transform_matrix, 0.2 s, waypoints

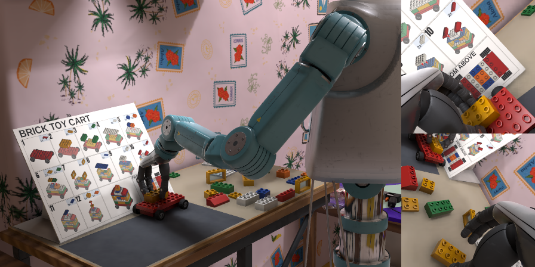R 347 -160 88, 0 0 -100, 97 26 0, 42, tips 15 18 124, 24 75 125, 6 75 125. L 538 138 61, 0 0 -100, -95 30 0, 29, tips 15 -24 125, 24 -68 126, 6 -68 126. Base. Camera -130 1506 585, 35 -91 -23, -93 -36 -2
right matrix: -0.258 0.966 -0.001 0.347 0.966 0.258 -0.001 -0.160 0.000 -0.001 -1.000 0.088; gripper: 0.042; thumb: 0.015 0.018 0.124; index: 0.024 0.075 0.125; middle: 0.006 0.075 0.125
left matrix: -0.303 -0.953 0.002 0.538 -0.953 0.303 -0.002 0.138 0.002 -0.002 -1.000 0.061; gripper: 0.029; thumb: 0.015 -0.024 0.125; index: 0.024 -0.068 0.126; middle: 0.006 -0.068 0.126
base: 0.000 0.000 0.000

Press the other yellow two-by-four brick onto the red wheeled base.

right thumb: 0.015 0.017 0.124
left matrix: -0.304 -0.953 0.001 0.538 -0.953 0.303 -0.002 0.138 0.002 -0.002 -1.000 0.061; gripper: 0.011; thumb: 0.018 -0.056 0.113; index: 0.022 -0.052 0.121; middle: 0.005 -0.053 0.119
